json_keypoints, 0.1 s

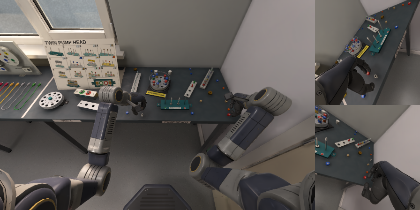R 465 -349 132, 0 0 -100, 96 -27 0, 6, tips 17 31 106, 18 62 108, 7 43 74, -9 41 67, -21 39 59. L 519 97 67, -1 1 -100, -83 55 2, 35, tips 15 -20 124, 24 -68 125, 6 -72 125, -10 -40 66, -21 -39 60. Base. Head 0 52. Camera 109 0 635, 61 0 -79, 0 -100 0
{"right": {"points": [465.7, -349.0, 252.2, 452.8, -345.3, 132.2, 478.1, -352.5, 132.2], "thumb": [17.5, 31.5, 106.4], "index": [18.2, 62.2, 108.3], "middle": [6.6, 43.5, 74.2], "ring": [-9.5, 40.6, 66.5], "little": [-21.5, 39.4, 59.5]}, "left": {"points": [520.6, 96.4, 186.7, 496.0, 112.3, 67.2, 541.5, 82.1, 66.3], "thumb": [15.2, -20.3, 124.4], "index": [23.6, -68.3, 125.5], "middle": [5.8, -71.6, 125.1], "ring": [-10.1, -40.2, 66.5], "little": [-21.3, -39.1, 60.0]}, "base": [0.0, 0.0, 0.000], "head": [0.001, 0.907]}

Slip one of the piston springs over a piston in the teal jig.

{"right": {"points": [465.6, -349.0, 252.2, 452.6, -345.2, 132.2, 478.2, -352.5, 132.2], "thumb": [17.5, 31.4, 106.4], "index": [18.2, 62.2, 108.2], "middle": [6.6, 43.5, 73.9], "ring": [-9.5, 40.7, 66.5], "little": [-21.3, 38.9, 59.3]}, "left": {"points": [522.8, 88.9, 171.1, 503.6, 103.2, 51.2, 540.3, 74.4, 51.0], "thumb": [15.2, -23.3, 124.4], "index": [23.6, -66.1, 125.5], "middle": [6.8, -66.6, 125.1], "ring": [-10.2, -40.2, 66.7], "little": [-21.1, -39.2, 60.1]}, "base": [0.2, 0.2, 0.000]}
